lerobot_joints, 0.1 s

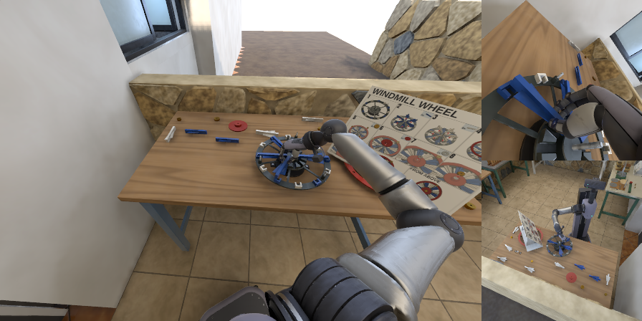R joints 148 100 42 99 -76 -68 -29, 441 -388 82, 1 6 -100, 87 49 4, 5, tips 12 31 104, 20 49 105, 5 49 105, -9 36 47. Torso joints 681. Base. Head -26 46. Camera 123 -38 536, 63 -30 -72, -43 -90 0
{"j1.pos": 148.5, "j2.pos": 99.6, "j3.pos": 42.3, "j4.pos": 98.5, "j5.pos": -76.0, "j6.pos": -67.7, "j7.pos": -28.7, "grip.pos": 7, "thumb_x.pos": 12.1, "thumb_y.pos": 30.8, "thumb_z.pos": 104.1, "index_x.pos": 20.3, "index_y.pos": 48.5, "index_z.pos": 104.7, "middle_x.pos": 4.7, "middle_y.pos": 48.7, "middle_z.pos": 105.1, "ring_x.pos": -8.6, "ring_y.pos": 36.0, "ring_z.pos": 47.2, "t1.pos": 681.5, "forward.pos": 0.0, "left.pos": 0.0, "turn_left.pos": 0.0, "pan.pos": -25.7, "tilt.pos": 45.7}

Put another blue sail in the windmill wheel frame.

{"j1.pos": 147.8, "j2.pos": 99.6, "j3.pos": 41.0, "j4.pos": 97.9, "j5.pos": -75.5, "j6.pos": -66.1, "j7.pos": -29.9, "grip.pos": 0, "thumb_x.pos": 14.2, "thumb_y.pos": 44.8, "thumb_z.pos": 99.1, "index_x.pos": 18.9, "index_y.pos": 42.2, "index_z.pos": 102.7, "middle_x.pos": 4.4, "middle_y.pos": 41.8, "middle_z.pos": 101.9, "ring_x.pos": -8.6, "ring_y.pos": 35.6, "ring_z.pos": 47.9, "t1.pos": 681.5, "forward.pos": 0.1, "left.pos": -0.1, "turn_left.pos": 0.0, "pan.pos": -25.6, "tilt.pos": 45.7}
